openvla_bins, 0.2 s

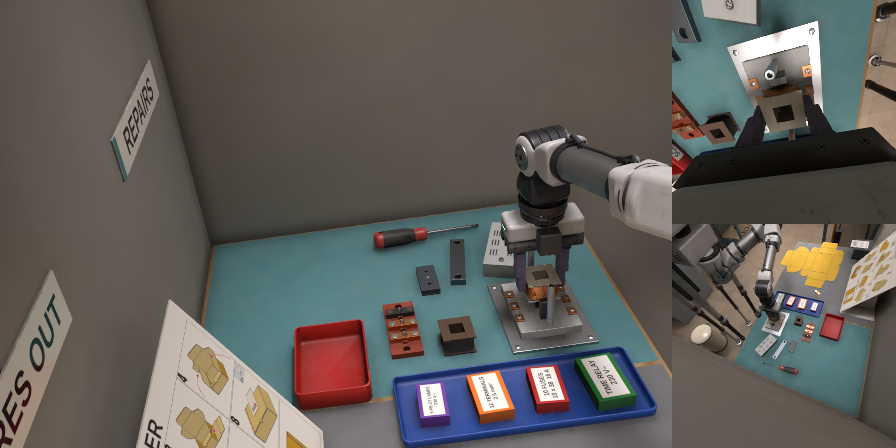R 317 86 1138, 13 84 53, 99 -14 -2, 50. Base. Camera 785, -13 -84 -53

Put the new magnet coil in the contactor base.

129 136 133 128 128 128 104 128 128 128
